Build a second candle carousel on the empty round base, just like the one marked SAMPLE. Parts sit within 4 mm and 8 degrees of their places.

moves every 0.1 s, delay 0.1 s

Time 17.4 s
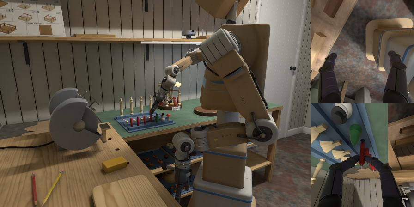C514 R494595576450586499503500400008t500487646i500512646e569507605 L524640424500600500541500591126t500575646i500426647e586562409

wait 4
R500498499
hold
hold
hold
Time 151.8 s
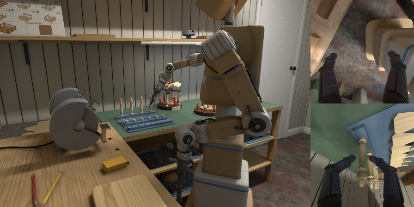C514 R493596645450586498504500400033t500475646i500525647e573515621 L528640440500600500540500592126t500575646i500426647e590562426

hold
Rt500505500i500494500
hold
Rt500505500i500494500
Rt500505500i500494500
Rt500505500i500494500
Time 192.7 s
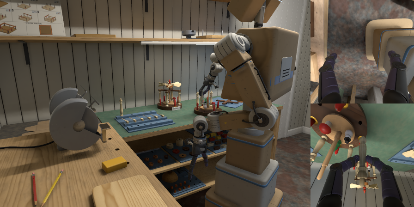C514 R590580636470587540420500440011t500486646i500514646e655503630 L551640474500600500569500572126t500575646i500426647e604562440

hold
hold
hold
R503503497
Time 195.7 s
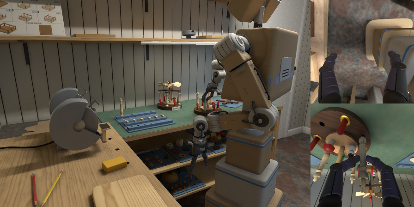C514 R596591632474587543415500447010t500488645i500515646e653505630 L551640474500600500569500572126t500575646i500426647e604562440

R501503499
R501503498
R501503499
hold
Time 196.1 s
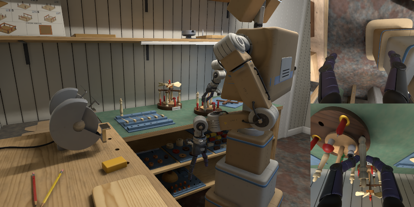C514 R596591632473586543415500447010t500488645i500515646e653505630 L551640474500600500569500572126t500575646i500426647e604562440

R502503499
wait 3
R502500499
R502497499
R501495499
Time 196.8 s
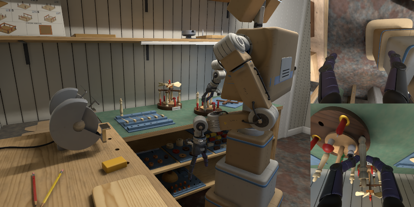C514 R596591632474587543415500447010t500488645i500515646e653505630 L551640474500600500569500572126t500575646i500426647e604562440

R501493499
hold
hold
hold
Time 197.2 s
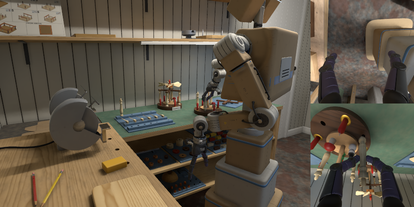C514 R596590632474587542415500447010t500488645i500515646e653504630 L551640474500600500569500572126t500575646i500426647e604562440

R500498499
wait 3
R500500499499500502500
R500502500499500503500
R501501500499500503500
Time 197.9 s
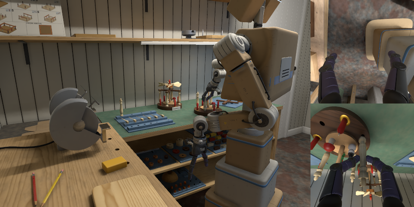C514 R596590632472586542415498447010t500488645i500515646e655505630 L551640474500600500569500572126t500575646i500426647e604562440

R501501499
R501501498
R500502499
R500502499
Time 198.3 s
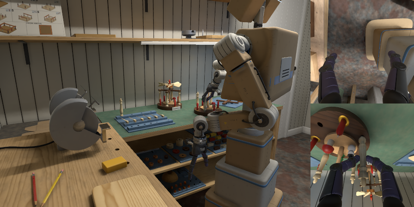C514 R596592632471586541415496447010t500488645i500515646e657506630 L551640474500600500569500572126t500575646i500426647e604562440

R500502499t500521489i500466481
hold
hold
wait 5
R500502499
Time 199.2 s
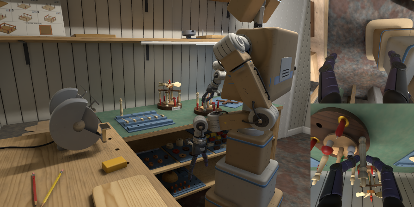C514 R596592632471586541415496447010t500488645i500515646e657507630 L551640474500600500569500572126t500575646i500426647e604562440

R500505499
R501506499
R501504499
hold
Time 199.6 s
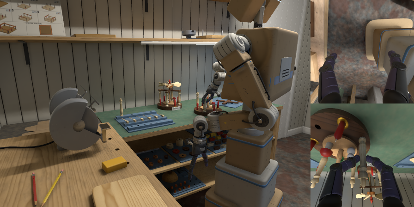C514 R596595633471586541415496447010t500488645i500515646e657508630 L551640474500600500569500572126t500575646i500426647e604562440

R500500499
hold
hold
Rt500516493i500473487
Rt500506498i500490497
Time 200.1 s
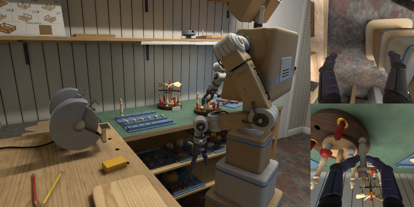C514 R596595633471586541415496447010t500487645i500515646e657508630 L551640474500600500569500572126t500575646i500426647e604562440

Rt500499500i500501500
Rt500497500i500503500
Rt500495500i500505500
Rt500489500i500509500
hold
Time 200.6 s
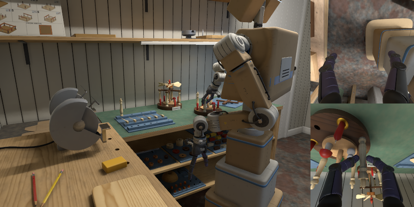C514 R596595633471586541415496447019t500483646i500519647e657508630 L551640474500600500569500572126t500575646i500426647e604562440

Rt500494500i500505500
hold
hold
R500497499
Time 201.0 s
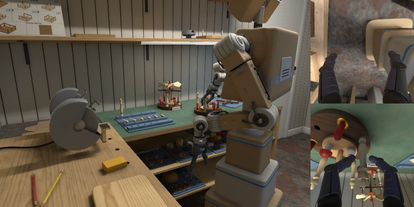C514 R596595633471586541415496447033t500475646i500525647e657508630 L551640474500600500569500572126t500575646i500426647e604562440

R498493500
R494487502
R487482508
R480481515501500499500
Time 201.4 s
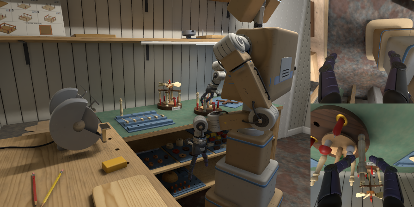C514 R594591634471586541415496447033t500475646i500525647e656506630 L551640474500600500569500572126t500575646i500426647e604562440

R473485522e483490496
R471492526501500499500e481493495
R475498524
R482502517
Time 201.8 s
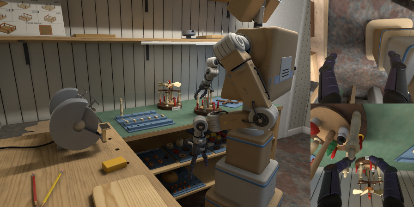C514 R583588644472586542415498447033t500475646i500525647e649503629 L551640474500600500569500572126t500575646i500426647e604562440

R491501508
hold
hold
R501499499500500500500
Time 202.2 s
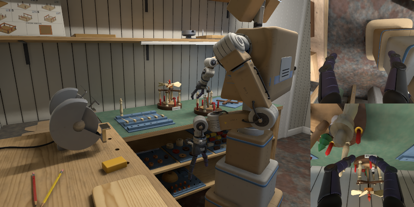C514 R580589647472586542415498447033t500475646i500525647e648504628 L551640474500600500569500572126t500575646i500426647e604562440

hold
hold
hold
B504503507
B512508520
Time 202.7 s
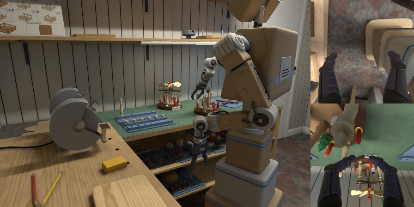C514 R580589647472586542415498447033t500475646i500525647e646504629 L551640474500600500569500572126t500575646i500426647e604562440

B520514535
B529520550
B535525561
B540529570
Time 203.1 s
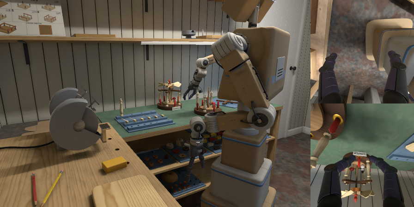C514 R554589642467586538422498438033t500475646i500525647e616504632 L544640468500600500560500580126t500575646i500426647e599562440

R500498499 B542532575
B543533576
B544533577
B541530571
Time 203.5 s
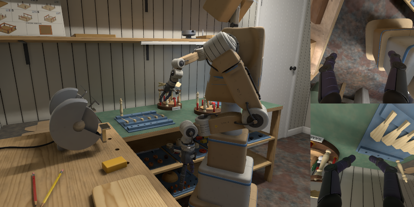C514 R504589626460587531436498423033t500475646i500525647e568504629 L532640453500600500542500591126t500575646i500426647e592562438

B538528565
B531523554
B523517541
B515510526
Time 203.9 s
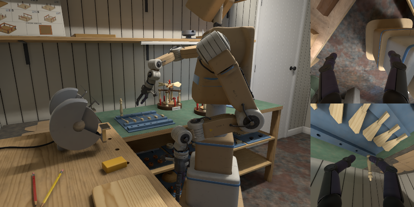C514 R467589605456587523451498413033t500475646i500525647e533504620 L524640439500600500526500597126t500575646i500426647e588562435

hold
hold
hold
hold
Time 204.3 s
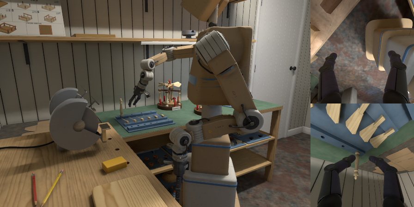C514 R462589601455586522453498412033t500475646i500525647e529504619 L524640437500600500523500597126t500575646i500426647e587562435

hold
hold
hold
R500498500
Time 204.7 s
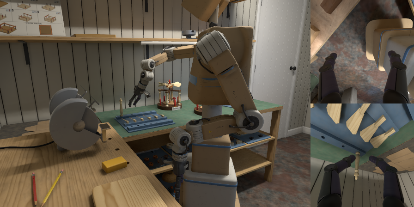C514 R461589601455587522453498412033t500475646i500525647e529504619 L523640437500600500523500597126t500575646i500426647e586562434

R497499504
R492501508
R486503513
R480504518501500500500
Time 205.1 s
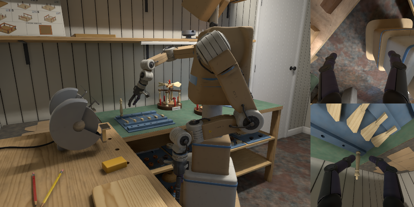C514 R459590603455587522453498412033t500475646i500525647e529505618 L523640437500600500523500597126t500575646i500426647e587562434

R478505520502500499500
R479505520
R483503515
R489501511
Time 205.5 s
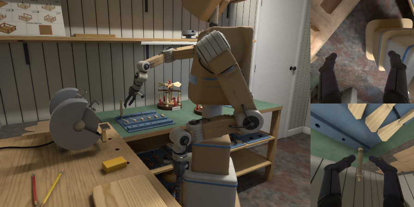C514 R450592612456587523453500412033t500475646i500525647e526507615 L523640437500600500523500597126t500575646i500426647e587562434

R495499505
hold
hold
hold
hold
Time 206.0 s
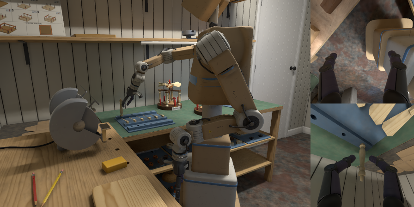C514 R448593614456587523453500412033t500475646i500525647e525507614 L523640437500600500523500597126t500575646i500426647e587562434

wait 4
R500499499
hold
hold
hold
R497500501
R491502504
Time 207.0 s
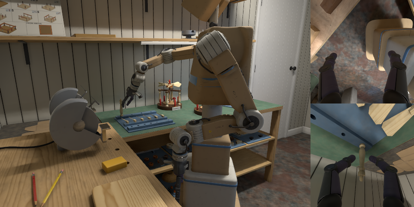C514 R447593614456587523453500412033t500475646i500525647e525507613 L523640437500600500523500597126t500575646i500426647e587562434

R486505506500501500500
R484505508
R486504507
R490503505
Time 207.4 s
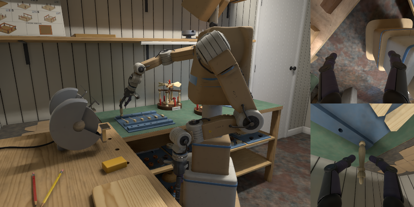C514 R441596617456587523453500412033t500475646i500525647e521511607 L523640437500600500523500597126t500575646i500426647e587562434

R495500502
hold
hold
hold
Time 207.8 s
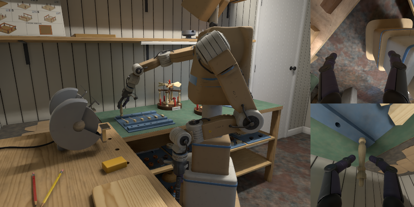C514 R439596618456587524453500412033t500475646i500525647e520511604 L523640437500600500523500597126t500575646i500426647e587562434

hold
R500499500t500504501i500494500
hold
Rt500505500
Rt500506500i500494500
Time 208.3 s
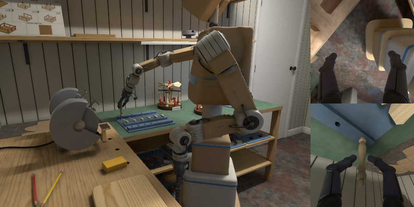C514 R439597618456587524453500412024t500479646i500520647e519512604 L523640437500600500523500597126t500575646i500426647e587562434

Rt500506500i500494500
Rt500505500i500494500
Rt500506500i500494500
Rt500503499i500496499
R501497500t500507497i500489496
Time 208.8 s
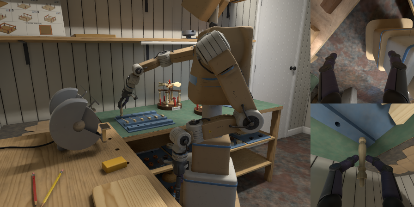C514 R439596618456587524453500412014t500485647i500515648e520512604 L523640437500600500523500597126t500575646i500426647e587562434

R502493500t500511495i500483492
R502489499t500512494i500481491
R501485499t500513494i500481491
R501483499t500513495
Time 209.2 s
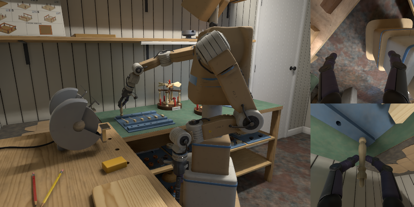C514 R439594618456587524453500412012t500485646i500514647e520510606 L523640437500600500523500597126t500575646i500426647e587562434

R501481499
R501481499
R502487499
hold
